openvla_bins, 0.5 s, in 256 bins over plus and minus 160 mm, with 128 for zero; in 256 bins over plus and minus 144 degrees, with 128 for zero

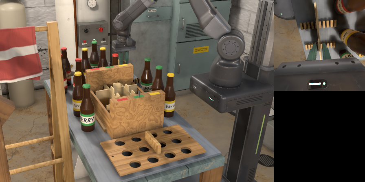R -68 -142 1721, -3 90 44, -91 16 -39, 16. Base. Camera 741, 3 -90 -44

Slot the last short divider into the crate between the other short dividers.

128 129 128 128 128 128 10 128 128 128
